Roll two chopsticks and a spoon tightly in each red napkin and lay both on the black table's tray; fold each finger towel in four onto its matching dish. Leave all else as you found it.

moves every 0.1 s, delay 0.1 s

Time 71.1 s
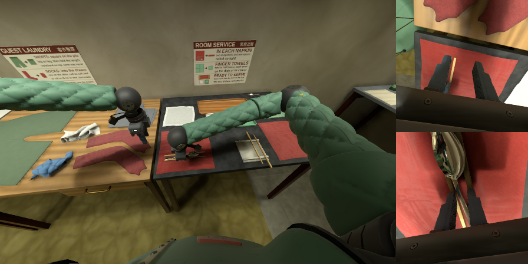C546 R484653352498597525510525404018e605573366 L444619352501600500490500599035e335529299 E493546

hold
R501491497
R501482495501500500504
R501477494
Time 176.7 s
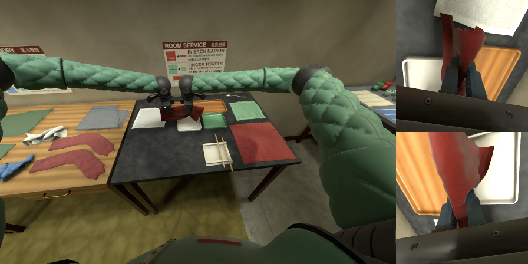C546 R491629421497595530510531405016e610554365 L459629420497595531491468594012e366530332 E493546

B500489499
B500489500
B500490501
B500490500
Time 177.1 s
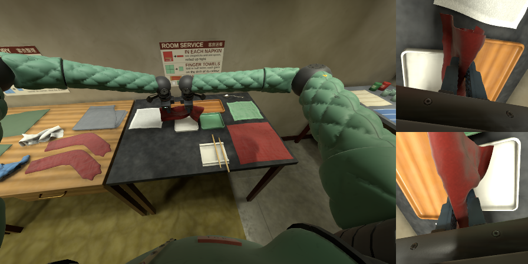C546 R491629421497595530510531405016e610554365 L459629419496595531491468594012e366530332 E493546

B500491500
B500491500
B500491500
B500492500
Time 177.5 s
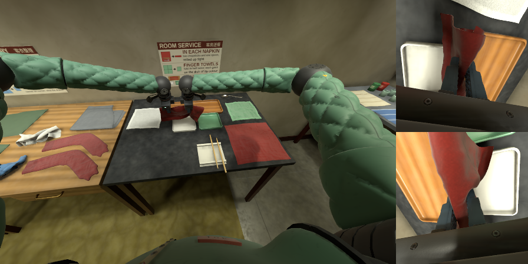C546 R491629421497595530510531405016e611554365 L459629419497595531491468594012e366530332 E493546

B500492500
B499493500
B499494500
B500495500
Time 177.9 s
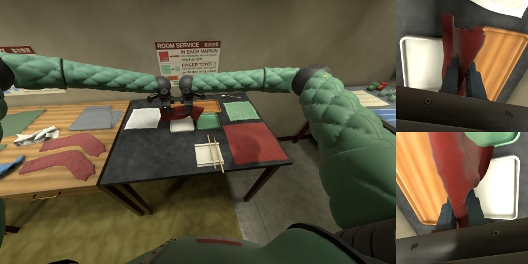C546 R491629421497595530510530405016e611554365 L459629419496595531491469594012e366530331 E493546

B500495500
B500495500
B500496500
B500497500
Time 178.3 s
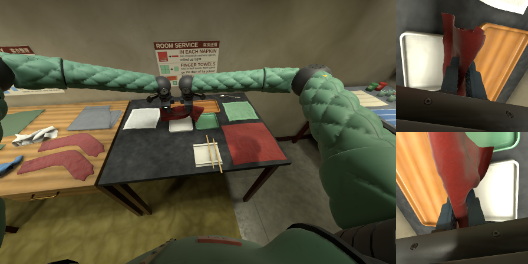C546 R491629421497595530510531405016e611554365 L459629420497595531491468594012e366530332 E493546

hold
B500499500
hold
B500499500
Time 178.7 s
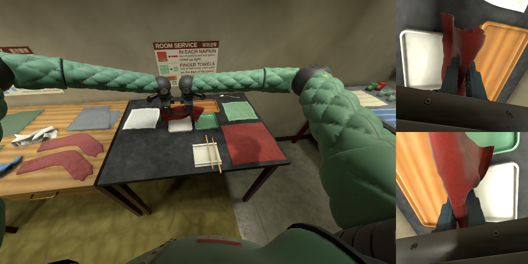C546 R491629421497595530510531405016e611554365 L459629419496595531491468594012e366530332 E493546

B500498500
B500497500
B500496500
B500494500
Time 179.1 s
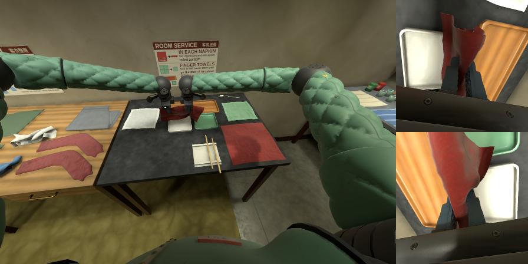C546 R491629421497595530510531405016e611554365 L460629419497595531491468594012e366530332 E493546

B500493500
B500492500
B500491500
B500490500
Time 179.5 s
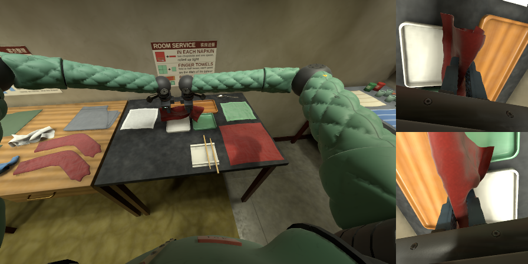C546 R491629421497595530510531405016e611554365 L459629419497595531491468594012e366530332 E493546

B500490500
B500489500
B500489500
B500489500
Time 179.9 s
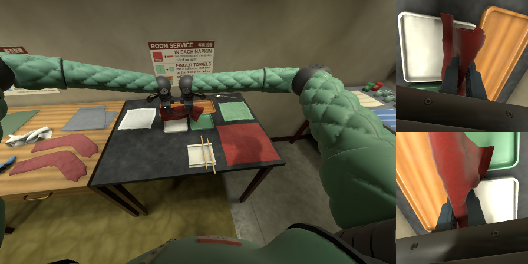C546 R491629421497595530510531405016e611554365 L460629419497595531491468594012e366530332 E493546

B499490499
B499490499
B500490500
B500491500
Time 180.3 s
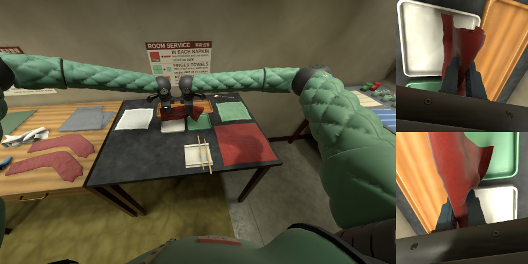C546 R491629421497595530510531405016e611554365 L459629419496595531491468594012e366530332 E493546

B500492500
B500493500
B500494500
B500496500
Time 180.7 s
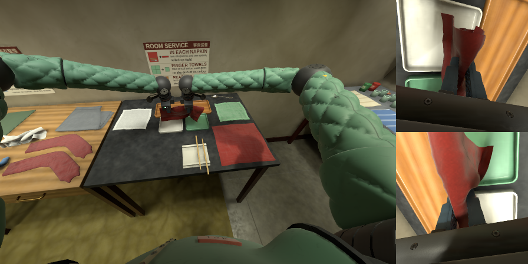C546 R491629421497595530510531405016e611554365 L459629419496595531491468594012e366530332 E493546

hold
hold
hold
hold
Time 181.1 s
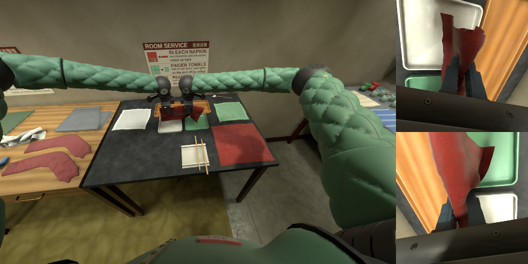C546 R491629421497595530510531405016e611554365 L459629419496595531491468594012e366530332 E493546

hold
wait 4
R500498502 L500498502
R500498507 L500498507
R500498512 L499498512
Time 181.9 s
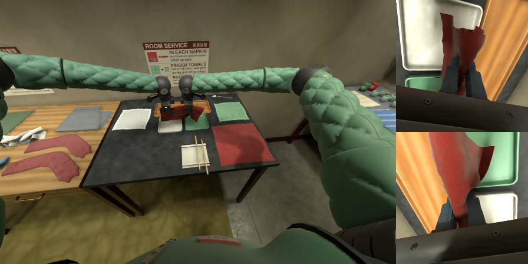C546 R491629422497595530510531405016e611554365 L459629420497595531491468594012e366531332 E493546

R499498516 L499498516
R499498520 L499498521
R499497523 L499498523
R498497525 L498497524e516508512
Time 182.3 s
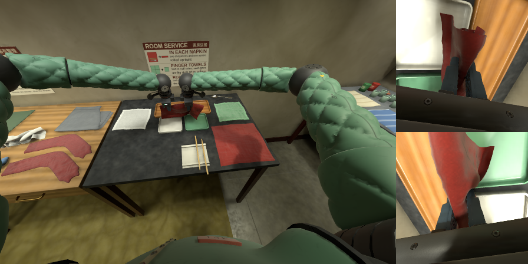C546 R490629428497595530510530405016e609554366 L459629427497595531491469595012e369532334 E493546

R498497525 L498496524e517506512
R498497524 L499496524
R498497524e481505505 L499497524
R498497524e481503505 L499497524
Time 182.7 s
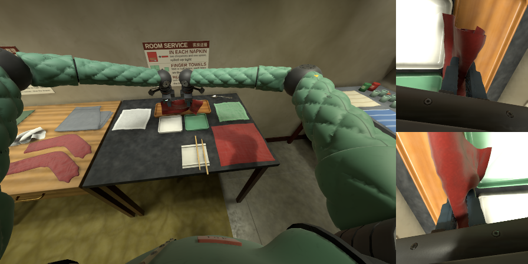C546 R490628439497595530510530405016e604555367 L458628437496595531491469595012e373533337 E493546

R498497523 L498497524
R499498524 L498499524
R498495525 L499496525e521510513
R498497524 L499497524
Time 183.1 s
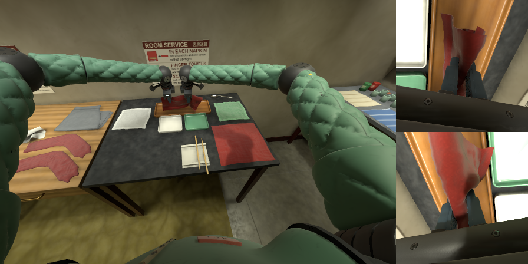C546 R489627449497595530510530405016e599554368 L457627448497595531491469595012e378535340 E493546

R498497524 L499496524
R499498524 L499498523
R498498524 L498497524
R498498524e473507504 L498497525
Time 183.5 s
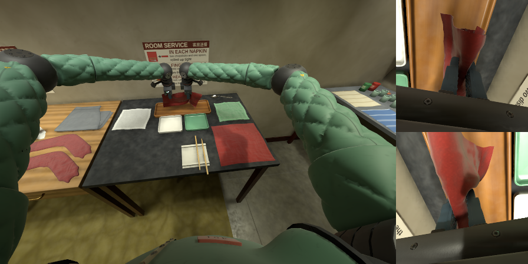C546 R488627460497595530510530405016e593555370 L457627458497595531491469595012e384537343 E493546

R498497524e471506504 L498497524
R498496524 L499497523
R499498523 L499498523
R498500524 L498501524
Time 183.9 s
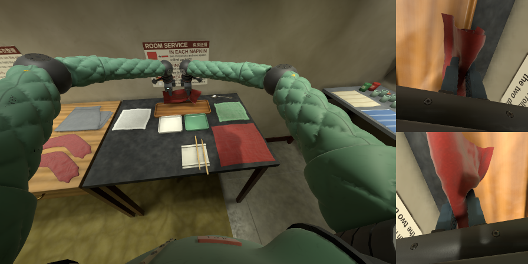C546 R487627470497595530510530405016e585556371 L456627468497595531491469595012e391541346 E493546

R498502524 L498502524e535522515
R497503523 L497503523e536521514
R498505522 L498505522e538524514
R498510516 L499511516e535528512
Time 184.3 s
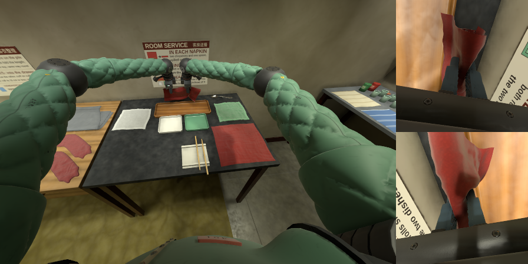C546 R486629481497595530510530405016e576559372 L455629479497595531491469595012e400545350 E493546

R499516509 L499515510e530528509
R501520499 L500519499e519527506
R501518491500500500500 L501519491e511520503
R502519484497500500500 L502519483497500500500
